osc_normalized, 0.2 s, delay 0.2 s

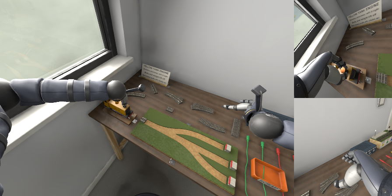R 499 -401 192, 74 20 -64, 26 -97 0, 75, tips 15 2 124, 21 92 125, 4 92 125, -12 93 122, -28 94 107. L 565 123 118, 0 -1 -100, -97 -24 0, 8, tips 15 -33 123, 24 -56 125, 7 -56 125, -10 -42 56, -22 -42 51. Base. Camera 131 1 613, 70 0 -72, 0 -100 0

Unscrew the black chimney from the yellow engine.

[0.000, 0.000, 0.000, 0.000, 0.000, 0.000, -0.58, 0.000, 0.000, 0.000, 0.000, 0.000, 0.000, 0.000, 0.000, 0.000, 0.000, 0.000, 0.000, 0.000, 0.000, 0.000, -0.003, 0.001, 0.000, -0.007, 0.004, 0.656, 1.00, 0.000, 0.000, 0.000, -0.002, -0.008, 0.005, 0.000, 0.000, 0.000, 0.000, 0.000, 0.000, 0.000, 0.000, 0.000, 0.000, 0.000, 0.000]
